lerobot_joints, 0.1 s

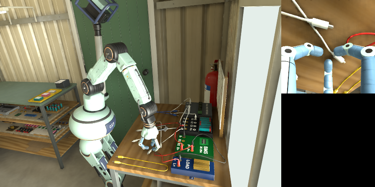R joints 25 39 104 5 32 64, 435 -209 10, -1 0 -100, -5 -100 0, 24, tips 0 -20 132, 18 10 132, -17 10 133. Torso joints 299. Base. Camera 714 -1019 711, -33 86 -39, 94 32 -9
{"j1.pos": 24.8, "j2.pos": 38.9, "j3.pos": 104.4, "j4.pos": 4.9, "j5.pos": 31.8, "j6.pos": 64.3, "grip.pos": 17, "thumb_x.pos": 0.0, "thumb_y.pos": -19.8, "thumb_z.pos": 132.4, "index_x.pos": 17.8, "index_y.pos": 10.4, "index_z.pos": 132.4, "middle_x.pos": -17.0, "middle_y.pos": 10.1, "middle_z.pos": 132.6, "t1.pos": 298.9, "forward.pos": 0.0, "left.pos": 0.0, "turn_left.pos": 0.0}

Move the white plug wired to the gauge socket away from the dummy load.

{"j1.pos": 24.7, "j2.pos": 40.0, "j3.pos": 104.3, "j4.pos": 5.2, "j5.pos": 30.5, "j6.pos": 63.9, "grip.pos": 17, "thumb_x.pos": 0.0, "thumb_y.pos": -20.5, "thumb_z.pos": 132.6, "index_x.pos": 17.6, "index_y.pos": 10.2, "index_z.pos": 132.2, "middle_x.pos": -17.0, "middle_y.pos": 10.1, "middle_z.pos": 132.5, "t1.pos": 299.0, "forward.pos": -0.2, "left.pos": -0.1, "turn_left.pos": 0.0}
